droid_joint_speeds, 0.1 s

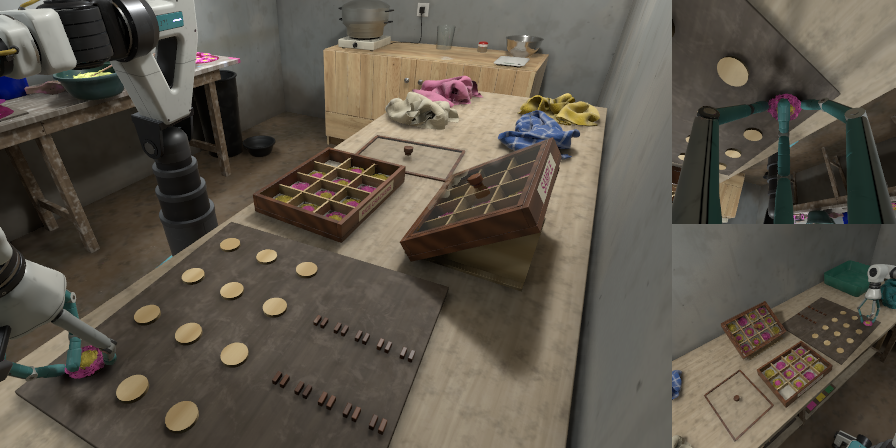R joints 98 89 -101 72 -76 97 -24, 380 -590 31, -20 27 -94, -98 -13 17, 54, tips 0 -33 200, 31 18 200, 27 -15 166. Torso joints 269. Base. Camera 836 -779 472, -33 76 -56, 92 39 -1

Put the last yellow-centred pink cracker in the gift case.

[0.05, 0.01, 0.06, 0.02, -0.03, 0.11, 0.03, 0.78, 0.000, 0.000, 0.000, 0.000, 0.000, 0.000, 0.000, 0.000, 0.000, 0.000, 0.000, 0.000, 0.00]
